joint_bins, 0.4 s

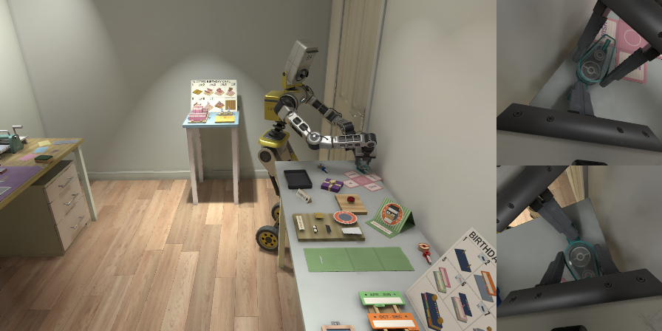R joints 58 30 -40 57 -100 99 -90, 536 -217 839, -14 49 -86, 96 27 0, 54. L joints 57 -7 -69 70 -146 65 26, 515 -176 832, 44 -41 -80, -69 -73 0, 0. Torso joints 366. Base. Camera 607 -2100 1657, -35 83 -43, 92 38 -1

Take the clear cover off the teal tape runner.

133 132 130 136 131 135 136 113 133 128 130 134 130 135 130 93 128 128 128 128
